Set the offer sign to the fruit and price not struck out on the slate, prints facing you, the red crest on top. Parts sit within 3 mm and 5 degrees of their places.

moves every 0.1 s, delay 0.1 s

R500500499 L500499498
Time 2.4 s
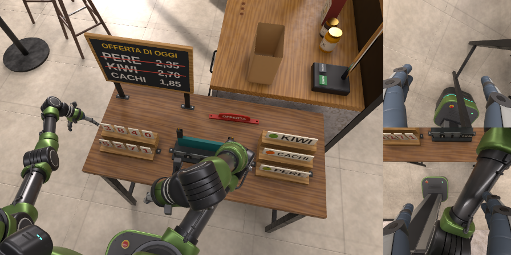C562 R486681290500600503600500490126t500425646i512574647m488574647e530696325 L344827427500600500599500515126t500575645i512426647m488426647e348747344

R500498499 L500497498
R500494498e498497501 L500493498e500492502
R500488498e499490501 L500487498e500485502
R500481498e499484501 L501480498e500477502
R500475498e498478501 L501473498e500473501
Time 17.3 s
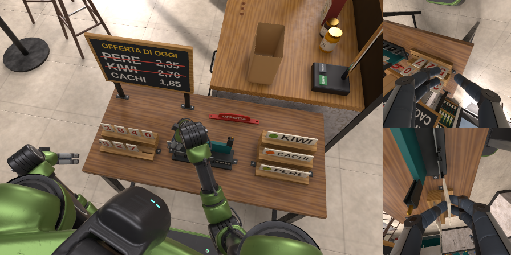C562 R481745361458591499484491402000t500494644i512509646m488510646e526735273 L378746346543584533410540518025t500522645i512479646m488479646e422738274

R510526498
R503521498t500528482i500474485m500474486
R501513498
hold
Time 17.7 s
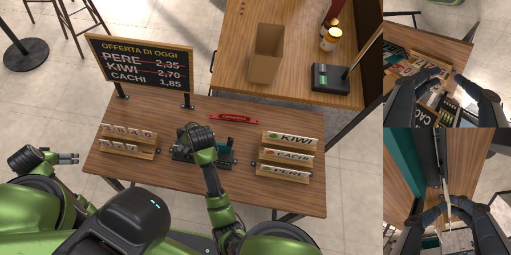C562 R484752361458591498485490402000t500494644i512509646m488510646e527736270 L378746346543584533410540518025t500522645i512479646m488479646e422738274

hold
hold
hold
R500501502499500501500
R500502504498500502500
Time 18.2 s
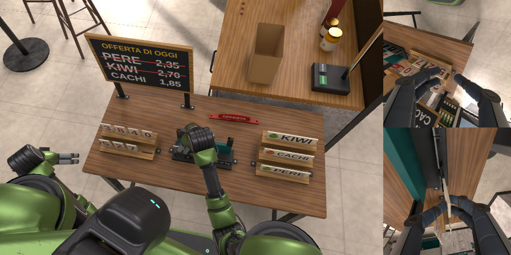C562 R484753361458591498484490402000t500494644i512509646m488510646e527736270 L378746346543584533410540518025t500522645i512479646m488479646e422738274

R500503504
R501503502
R501505500499500500500
R501506499
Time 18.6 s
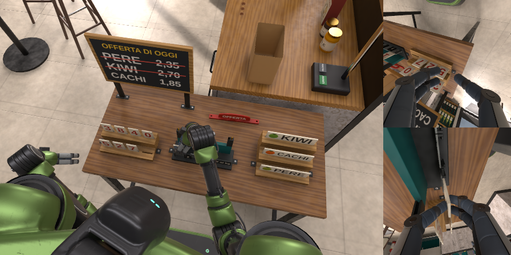C562 R484755362457590496485488402000t500494644i512509646m488510646e527736271 L378746347543584533410540518025t500522645i512479646m488479646e422738274

hold
hold
hold
hold
R501511498
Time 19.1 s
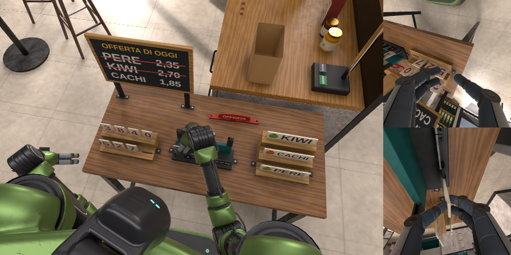C562 R484756362457590495485488402000t500494644i512509646m488510646e527736271 L378746346543584533410540518025t500522645i512479646m488479646e422738274

R501521498
R500526498i500473484m500473485
R500522499
R500514499
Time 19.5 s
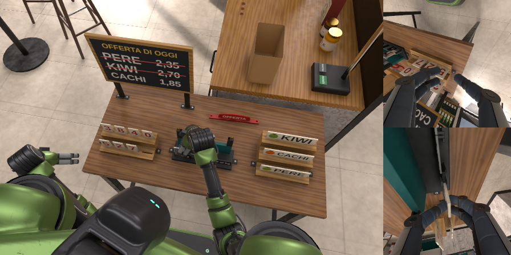C562 R484761362457590495485488402000t500494644i512509646m488510646e528736269 L378746346543584533410540518025t500522645i512479646m488479646e422738274

hold
R501502499
hold
hold
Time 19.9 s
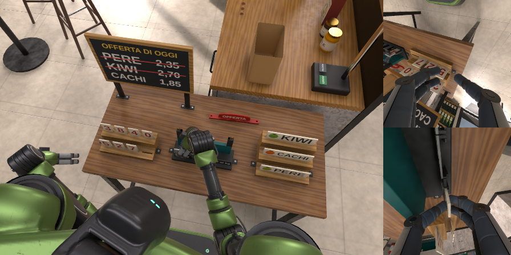C562 R483765362457590495485488402000t500494644i512509646m488510646e528737268 L378746346543584533410540518025t500522645i512479646m488479646e422738274

R501500499t500521488i500479489m500479489
Rt500508497i500492497m500493497
Rt500499500i500501500m500501500
R500499499t500498500i500502500m500502500
R500495499t500497500i500503500m500503500
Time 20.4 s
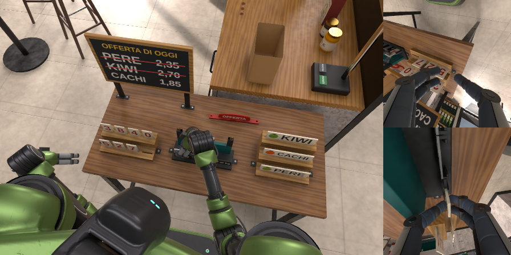C562 R484765362457590495485488402002t500492645i512511646m488512646e528737268 L378746346543584533410540518025t500522645i512479646m488479646e422738274

R500490499t500497500i500503500m500504500
R501480499t500488500i500510500m500510500
R501471499i500508500m500507500
R501459499
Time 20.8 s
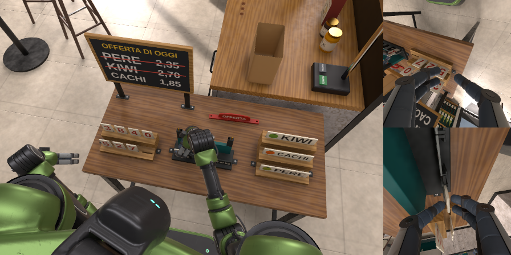C562 R483761362457590495485488402016t500484645i512517646m488518646e528736268 L378746347543584533410540518025t500522645i512479646m488479646e422738274

R498451500t500496501
R490447503t500497501m500501500
R478449507501500500500t500497501
R460458513503500500500
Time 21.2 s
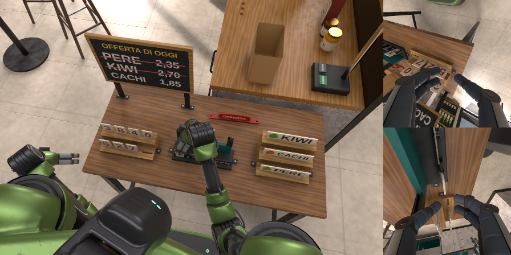C562 R481744363457590496484488402025t500478645i512521646m488521646e525734276 L378746346543584533410540518025t500522645i512479646m488479646e422738274

R448470517t500499500
R440480519503500499500
R437484520503501499500
R435486520504501499500
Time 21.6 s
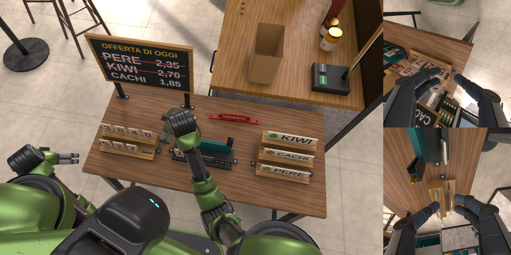C562 R463736370458591499484491402026t500477645i512521646m488521646e516729286 L378746347543584533410540518025t500522645i512479646m488479646e422738274

R435486520504501500500
R435487521504501500500
R435487521504501500500
R435487521504501499500
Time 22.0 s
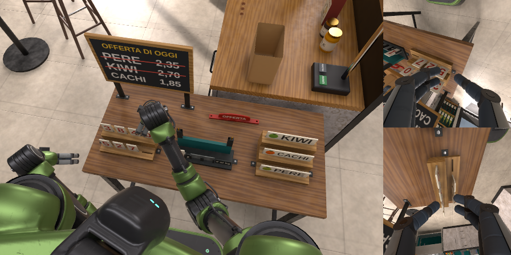C562 R445733376459591502483494402026t500477645i512521646m488521646e507724293 L378746346543584533410540518025t500522645i512479646m488479646e422738274

R437489520504501499500
R443500518504501500500
R453513515503501500500
R469528509
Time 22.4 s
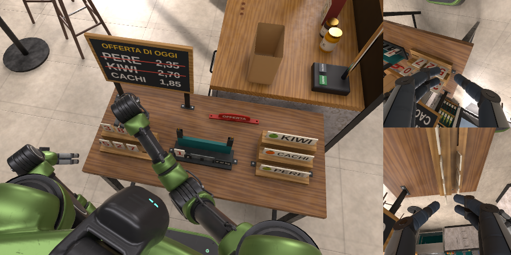C562 R423732384460591506482499402026t500477645i512521646m488521646e493713300 L378746347543584533410540518025t500522645i512479646m488479646e422738274

R484538504
R495539501
R500533499
R501521499
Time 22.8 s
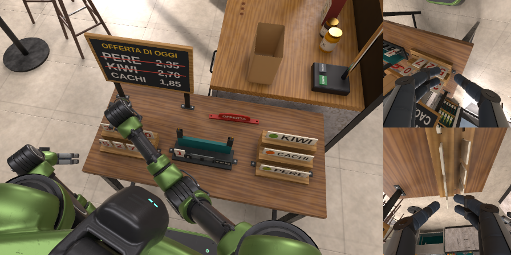C562 R419743385460591507481499402026t500477645i512521646m488521646e492713300 L378746346543584533410540518025t500522645i512479646m488479646e422738274

hold
R501503499
hold
hold
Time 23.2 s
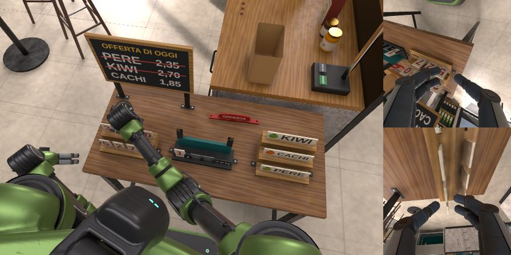C562 R419746385460591507481499402026t500477645i512521646m488521646e492714299 L378746346543584533410540518025t500522645i512479646m488479646e422738274

hold
R502510499501501500500t500505500i500496500m500496500
R502521499
R502526499501501500500t500505500i500496500m500496500
R501523499t500505500i500496500m500496500
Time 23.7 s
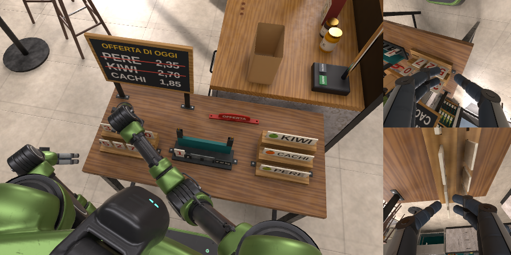C562 R419751385460591508480500402018t500482645i512517646m488517646e493715298 L378746346543584533410540518025t500522645i512479646m488479646e422738274

R501515499t500505500i500496500m500496500
Rt500505500i500496500m500496500
Rt500505500i500496500m500496500
Rt500505500i500496500m500496500
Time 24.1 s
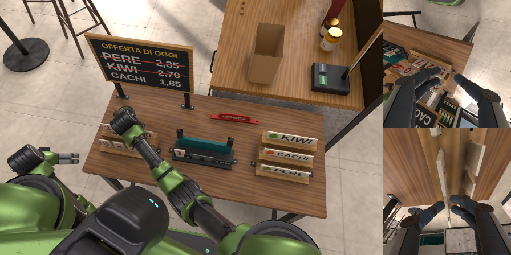C562 R419755385460591508480500402009t500487645i512513646m488513646e493715298 L378746347543584533410540518025t500522645i512479646m488479646e422738274

Rt500505500i500495500m500496500
Rt500505500i500495500m500495500
R501498499t500501500i500499500m500499500
R501495499t500513493i500491495m500491495
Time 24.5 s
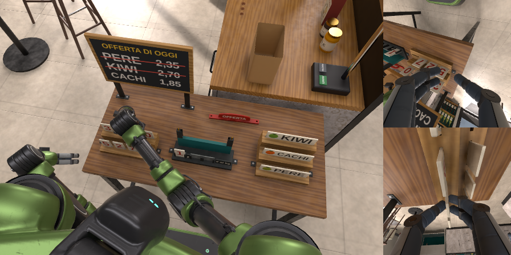C562 R419755385460591508480500402002t500491646i512510647m488510647e493715298 L378746346543584533410540518025t500522645i512479646m488479646e422738274

R501489499t500525484i500481490m500481490
R501481499t500532477i500474485m500474485
R501470499t500530479m500475486
R502461498t500529480
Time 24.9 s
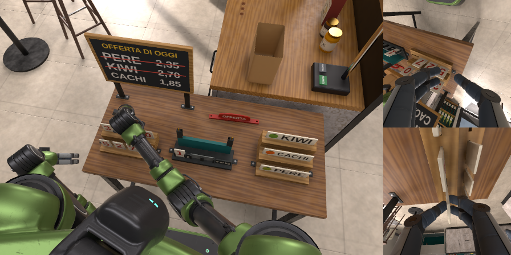C562 R419751386460591508480500402000t500494644i512509646m488510646e493715298 L378746347543584533410540518025t500522645i512479646m488479646e422738274

R506452496m500474486
R514451494t500528481
R530460489499500500500
R547475484498499500500
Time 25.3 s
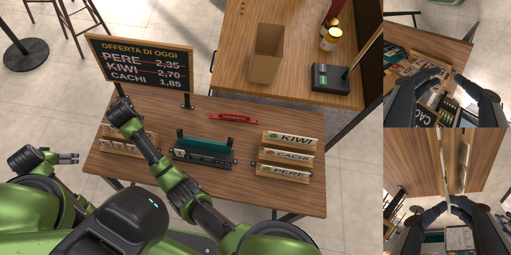C562 R423736384460591509480500402000t500494644i512509646m488510646e493714299 L378746346544584533410540518025t500522645i512479646m488479646e422738274

R559489480497499500500
R565498478497498501500
R567502477
R567504477497498501500
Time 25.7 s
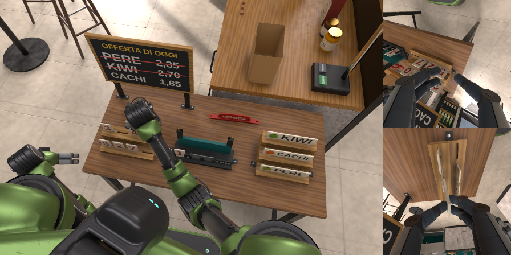C562 R440734379459591506481498402000t500494644i512509646m488510646e501720295 L378746346543584533410540518025t500522645i512479646m488479646e422738274

R567505477497499500500
R567505477497499500500
R567505477497499500500
R567505477497498500500
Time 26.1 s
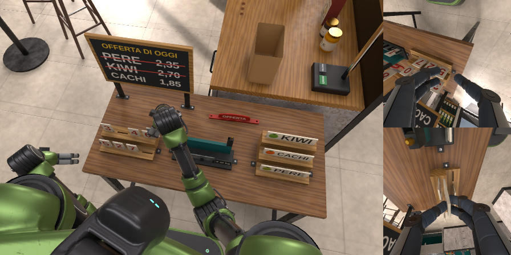C562 R461735372459591503482495402000t500494644i512509646m488510646e513728288 L378746346544584533410540518025t500522645i512479646m488479646e422738274

R567505477497498500500
R567505478497498500500
R567505478497499500500
R565507478497499500500
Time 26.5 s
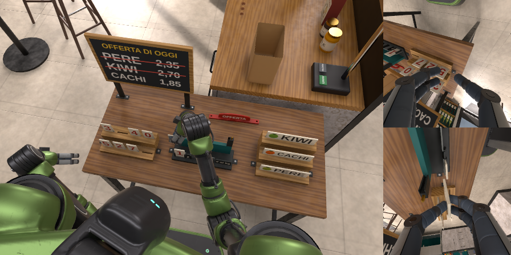C562 R485737364458591499484492402000t500494644i512509646m488510646e525734278 L378746346544584533410540518025t500522645i512479646m488479646e422738274

R556516480497499500500
R543527485
R527534490
R513536495
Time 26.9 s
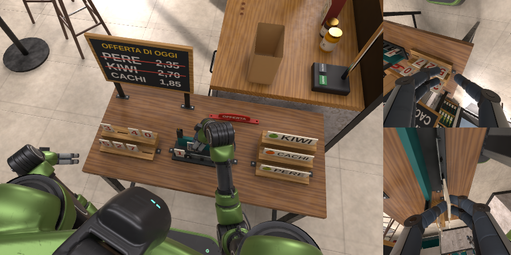C562 R500743359458591496485489402000t500494644i512509646m488510646e530736272 L378746346543584533410540518025t500522645i512479646m488479646e422738274

R505529498
R501521499
R500512499
Rt500527482i500473485
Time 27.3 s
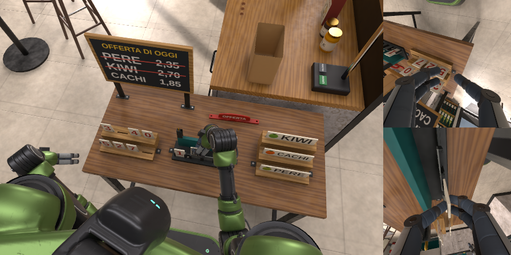C562 R502753358458591496485489402000t500494644i512509646m488510646e531737266 L378746346543584533410540518025t500522645i512479646m488479646e422738274

hold
R501501499
hold
hold
